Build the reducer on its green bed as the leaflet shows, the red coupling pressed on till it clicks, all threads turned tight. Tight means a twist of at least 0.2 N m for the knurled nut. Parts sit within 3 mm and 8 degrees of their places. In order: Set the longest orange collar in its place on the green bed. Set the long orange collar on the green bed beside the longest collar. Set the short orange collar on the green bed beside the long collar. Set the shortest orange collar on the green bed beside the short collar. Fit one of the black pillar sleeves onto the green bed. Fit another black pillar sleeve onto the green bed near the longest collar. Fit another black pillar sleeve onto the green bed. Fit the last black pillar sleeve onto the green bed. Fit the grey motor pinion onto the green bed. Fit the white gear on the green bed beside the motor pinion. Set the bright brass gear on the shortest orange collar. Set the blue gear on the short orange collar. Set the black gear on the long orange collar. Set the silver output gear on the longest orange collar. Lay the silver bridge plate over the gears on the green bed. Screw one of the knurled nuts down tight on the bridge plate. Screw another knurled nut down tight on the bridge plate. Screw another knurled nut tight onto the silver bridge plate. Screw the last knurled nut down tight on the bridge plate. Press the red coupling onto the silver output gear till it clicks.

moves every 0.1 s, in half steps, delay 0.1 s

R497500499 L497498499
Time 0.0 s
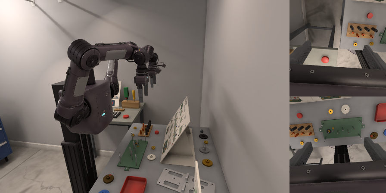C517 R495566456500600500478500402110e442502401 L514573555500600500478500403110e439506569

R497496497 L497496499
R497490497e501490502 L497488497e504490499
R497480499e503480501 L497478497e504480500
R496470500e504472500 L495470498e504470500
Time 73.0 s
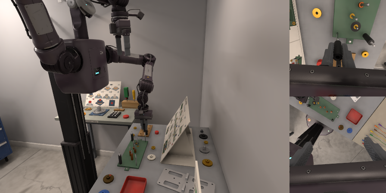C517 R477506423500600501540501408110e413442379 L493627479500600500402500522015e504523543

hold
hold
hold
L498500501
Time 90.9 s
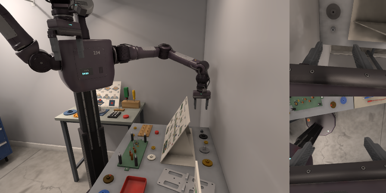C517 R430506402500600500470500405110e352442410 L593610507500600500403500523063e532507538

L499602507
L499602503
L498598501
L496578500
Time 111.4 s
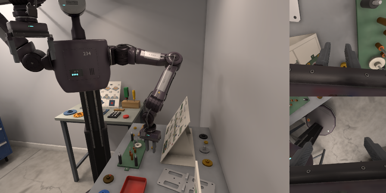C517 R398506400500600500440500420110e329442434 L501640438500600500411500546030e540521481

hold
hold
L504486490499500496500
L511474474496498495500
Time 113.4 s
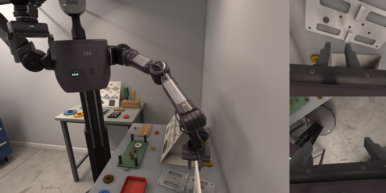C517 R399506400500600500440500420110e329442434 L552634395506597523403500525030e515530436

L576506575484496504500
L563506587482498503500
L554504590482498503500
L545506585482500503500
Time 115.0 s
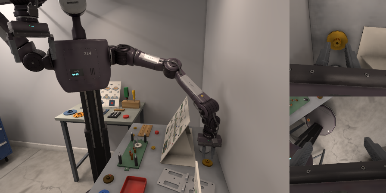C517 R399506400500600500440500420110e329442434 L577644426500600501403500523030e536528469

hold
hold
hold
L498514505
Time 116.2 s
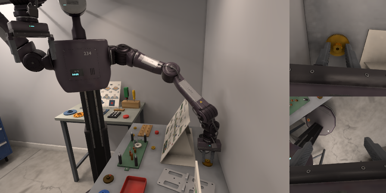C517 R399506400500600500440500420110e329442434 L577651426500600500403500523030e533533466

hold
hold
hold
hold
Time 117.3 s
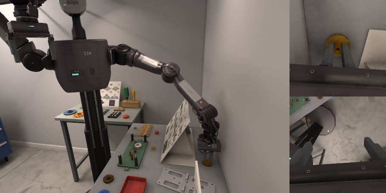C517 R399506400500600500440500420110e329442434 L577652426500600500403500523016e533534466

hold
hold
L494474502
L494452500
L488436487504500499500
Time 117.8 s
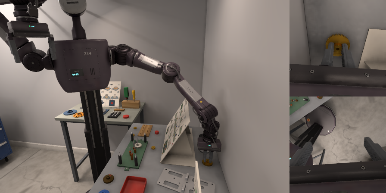C517 R399506400500600500440500420110e329442434 L578651426500600500403500523016e534532467

L477432470510500498500e505462481
L464440448516500498500e486476445
L454452430520500496500e467494414
L447464422522502495500e446506394
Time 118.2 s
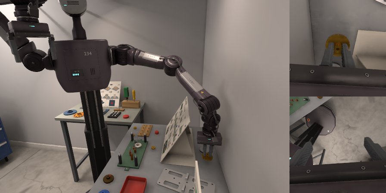C517 R399506401500600500440500420110e329443434 L574637420501600506403500523016e535524465

L445468423519504494500
L436468433519504494500
L427468448518508497500
L413470471513514499500
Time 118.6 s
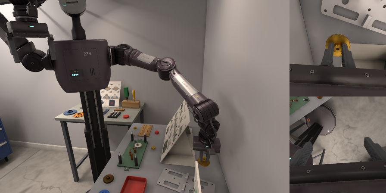C517 R399506399500600500440500420110e329442434 L564631404505598520403500525016e523525443

L406474497505516502500
L409478522500518504500
L414484537496520506500
L417490545490520506500
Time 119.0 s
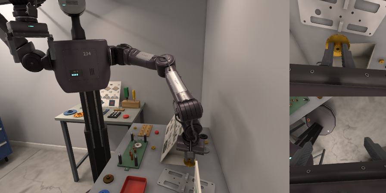C517 R399506400500600500440500420110e329442434 L543625400508596526407498537016e526520445

L414494550483520507500
L416498553478518509500
L417502557473516509500
L419506561476514510500
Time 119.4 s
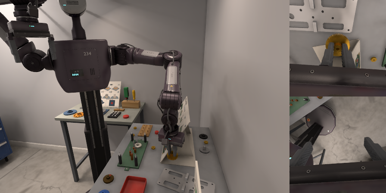C517 R399506400500600500440500420110e329442434 L525624410507599513414499550016e536517462

L421508566484512509500
L433510559491510506500
L449512549498506505500
L461514537501504504500
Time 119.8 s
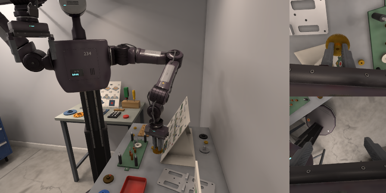C517 R399506400500600500440500420110e329442434 L509626424502600499419502558016e540517478

L472514526501504502500
L483508518
hold
L497498503
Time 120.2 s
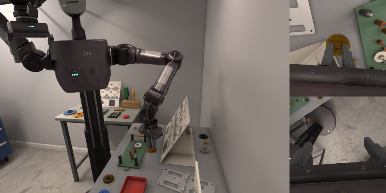C517 R399506400500600500440500420110e329442434 L503629429500600500420500560016e540519480

hold
hold
hold
hold
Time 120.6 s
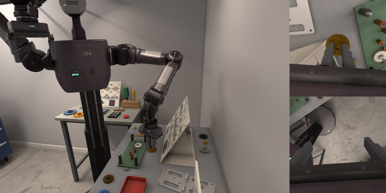C517 R399506400500600500440500420110e329442434 L503629430500600500420500560016e540519480

L498498501
hold
L496498501
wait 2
L498498501 B500500502
B501499509
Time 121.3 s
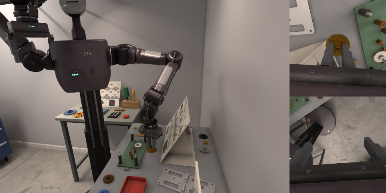C517 R399506400500600500440500420110e329442434 L503629430500600500420500560016e540519480

B502497521
B503496534
B504495545
B505494554
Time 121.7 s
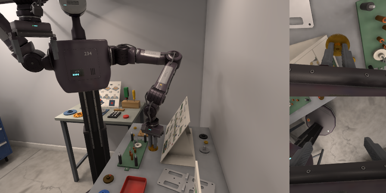C517 R403506399500600500445500417110e332442428 L505629434500600500417500555016e540519487

B505493562
B506493569
B506492573
B507492575
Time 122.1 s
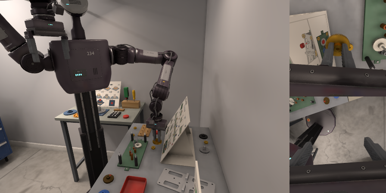C517 R418506396500600500461500408110e343442412 L512629450500600500408500539016e536519509

B507492575
B507492572
B506492567
B505493562
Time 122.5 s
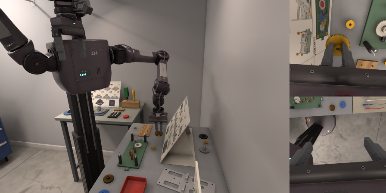C517 R437506397500600500483500401110e360442395 L516629471500600500401500516016e526519533

B504494554
B504495544
B503497533
B502498521
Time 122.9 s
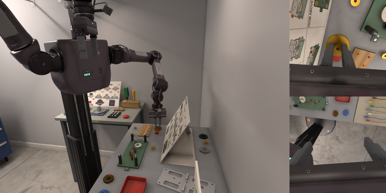C517 R450506401500600500500500400110e374442385 L515629487500600500400500500016e515519550

B500499509
hold
hold
hold
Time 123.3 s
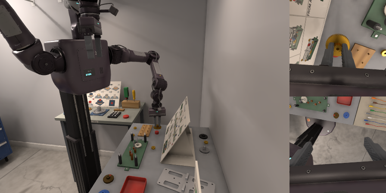C517 R454506402500600500504500400110e378442384 L515629491500600500400500496016e512519554

hold
hold
L475496482500504500500
L449494465500510500500
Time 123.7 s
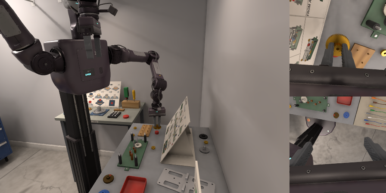C517 R453506402500600500504500400110e378442384 L515629491500600500400500496016e512519553

L431492452502514499500
L424492445500514500500
L420492442500514500500
L420492442500516500500e524524421
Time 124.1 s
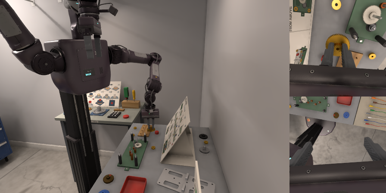C517 R453506402500600500504500400110e378442384 L504628483500600500400500504016e516523545

L423492443500516500500e520524412
L424494445500514500500e515526408
L424498446501514502500
L433504452500514500500
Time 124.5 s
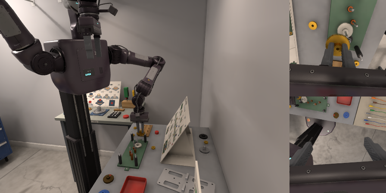C517 R453506402500600500504500400110e378442384 L485627468500600500401500516016e520528526

L456520470500508500500
L481532490
L496522500
hold
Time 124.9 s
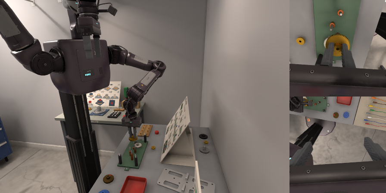C517 R453506401500600500504500400110e378442384 L475631461500600501403500523016e519535514

hold
hold
L498498501
hold
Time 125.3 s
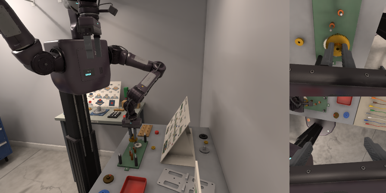C517 R453506402500600500504500400110e378442384 L475632461500600500403500522016e519535514

hold
L499500503
hold
L499498503
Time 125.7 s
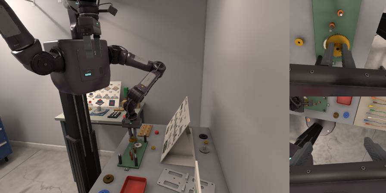C517 R453506402500600500504500400110e378442384 L475632461500600500403500523016e519535514

hold
hold
L498500501
L496504501
L496506501499502498500
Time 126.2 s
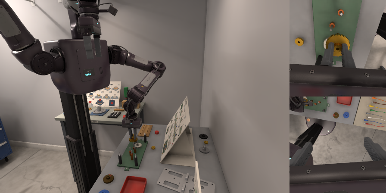C517 R453506402500600500504500400110e378442384 L475632461500600500403500522016e519535515

L498506501
L498506501
L498508501
L498506501
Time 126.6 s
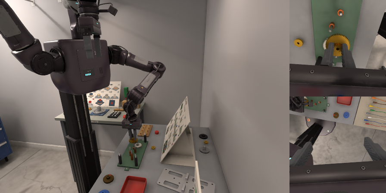C517 R453506402500600500504500400110e378442384 L475634462500600500403500523016e518536514

hold
hold
L498520501
L498544501
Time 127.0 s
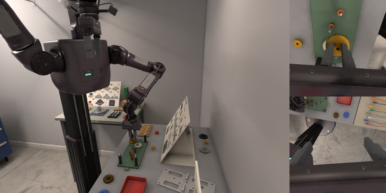C517 R453506402500600500504500400110e378442384 L475635462500600500403500523016e518537514

L498550501
L498542501500500500510e493514492
L498524501500500500509e497506493
hold
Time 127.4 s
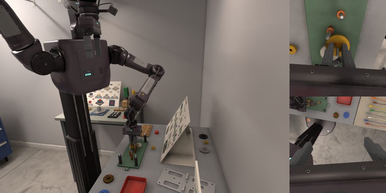C517 R453506402500600500504500400110e378442384 L475645462500600500403500523016e516541513

hold
hold
hold
hold
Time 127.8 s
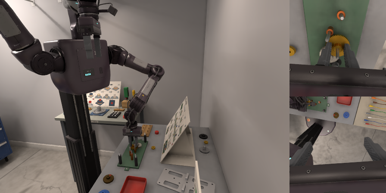C517 R453506402500600500504500400110e378442384 L475646462500600500403500523026e516541513

hold
hold
L498464501
L499430498
L498416486500496500500
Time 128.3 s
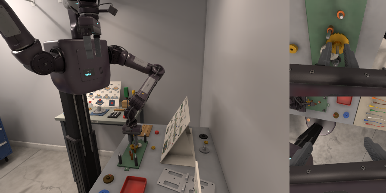C517 R453506402500600500504500400110e378442384 L475641461500600500403500523025e517540514

L497420465500494500507e513470467
L497450434500490500500e502484435
L497484406502484499500e491492404
L497502396502482499500e483492395
